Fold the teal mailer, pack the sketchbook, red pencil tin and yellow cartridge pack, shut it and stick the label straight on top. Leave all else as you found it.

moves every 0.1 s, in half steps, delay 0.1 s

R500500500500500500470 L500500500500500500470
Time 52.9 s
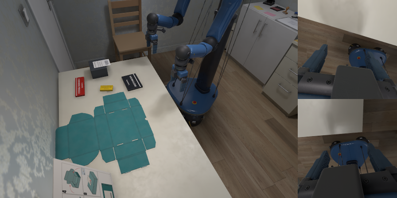C547 R506682550500600500458500591094e557648606 L544682449500600500458500591094e597644504

R487504506496500506500 L486504522498500505500
R468510517490498514460 L461510554492498513460
R456514526487496517460 L448512577489496518460
R454510531488496515460 L447512584489498517460
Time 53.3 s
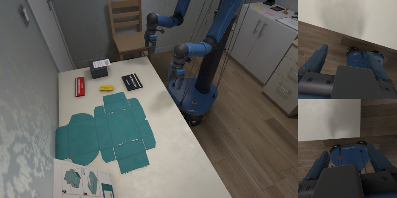C547 R502684552494600495457501590090e558649609 L538683456493600496457501590086e598646509

R454506531492498513460 L449510583492498513460
R455502530493498511460 L450508581495498510460
R457500530496496508460 L452508580498498507460
R458498532501496504460 L453508584501498504465
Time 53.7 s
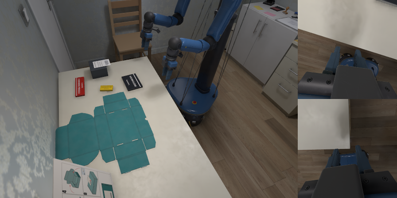C547 R490685560485598488454503589025e559650615 L525686477484598490455502589021e601650521

R458498532504496501500 L454506586503496501500
R459500533508498499500 L454504586503496497500
R471500525508498497500 L467502562
L486502526504500499500
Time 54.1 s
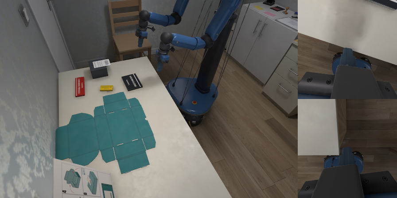C547 R482685566486599492452500588000e554649614 L516687494486599491453501588000e598650526

R498498501
hold
L502498499
hold
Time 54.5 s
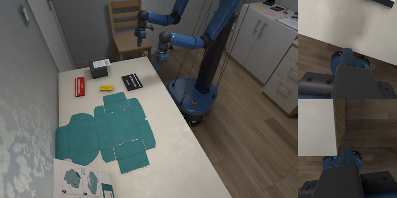C547 R482685566486599493452499588000e553649614 L516687495486599492453500588000e597650526

hold
L499498503
hold
hold
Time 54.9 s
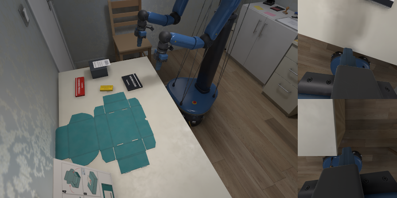C547 R482685566486599493452499588000e553649614 L516687495486599492453500588000e597650526

hold
R500500500 L500500500
R500502500e503494501 Le503494501
Re505488502 Le503486501
Re506482504 Le505482502
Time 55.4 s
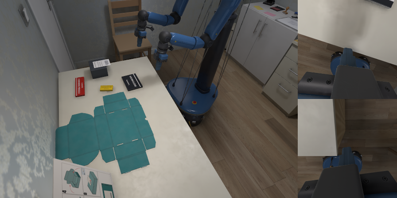C547 R482685566486599493452499588000e554648614 L516687495486599492453500588000e597649526

Re506478504 L502502499e505476502
Re508472504 Le507472502
Re508468504 Le508468504
Re508466504 Le508464504
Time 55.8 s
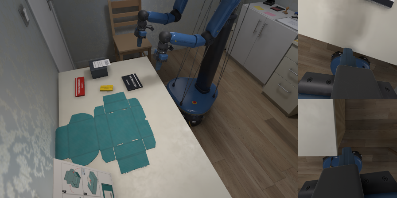C547 R482685566486599493452499588000e555643615 L516687495486599492453500588000e598644526

Re508464504 Le505462502
Re506462504 Le505462502
Re505462502 Le503462503
Re505462502 Le503462501
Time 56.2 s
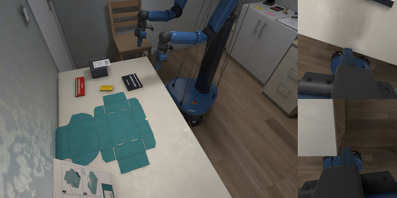C547 R482685566486599493452499588000e556635616 L516687495486599492453500588000e599636526

Re503462501 Le503462501
Re503466501 L501498502e501466502
Re503472501 Le500470500
Re503476501 L500498500e500476500
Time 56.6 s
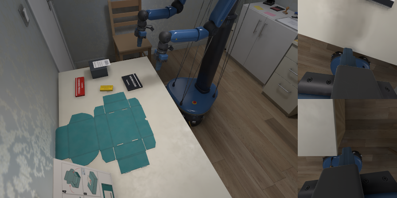C547 R482685566486599493452499588000e556627616 L516687495486599492453500588000e600627526

R500496500e500482500 Le500482500
Re500488500
R500498500
hold
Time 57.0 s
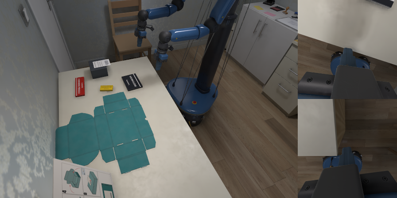C547 R482685566486599493452499588000e556622616 L516687495486599492453500588000e599623526

hold
hold
B500501500
B501505499
B503511498
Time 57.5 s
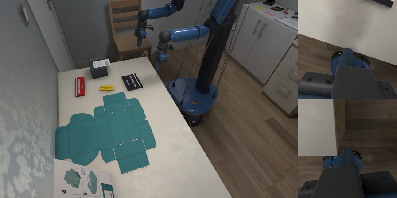C547 R482685566486599493452499588000e556622616 L516687495486599492453500588000e600623526

B506517497
L501500496500500500500 B507523497
B509529496
B510534495
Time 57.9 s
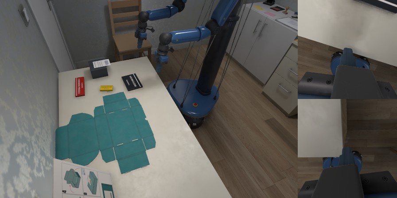C547 R483685559486599493452500588000e557622609 L516687487486599492454501589000e600623519

L501500497 B512539494
B513543493
B515548492
B516552492
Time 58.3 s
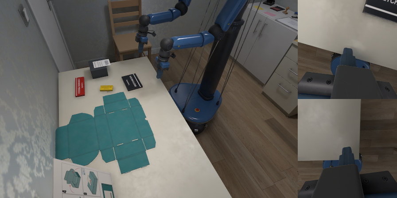C547 R485685543486599493454500589000e560622593 L517687471485599492455500590000e601623502

B518556491
B519559491
B519562490
B520564490
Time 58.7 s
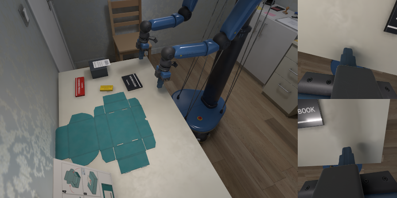C547 R487685520485599494457499590000e563622569 L517687447485599493458500591000e602623477

B520566490
B521568490
B521568489
B522569489
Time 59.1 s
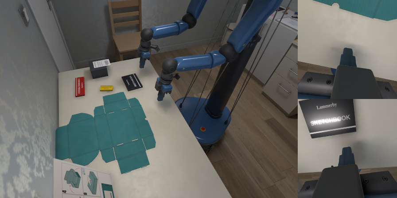C547 R488685494485599494460499591000e566622541 L516687420485599493461500592000e602623448

B521569489
B521568489
B520566490
B520564490
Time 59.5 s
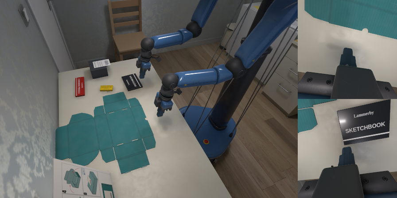C547 R489685467485599495463499593000e569622511 L514687392485599494464500593000e601623417

B519562490
B518559491
B517555492
B516552492
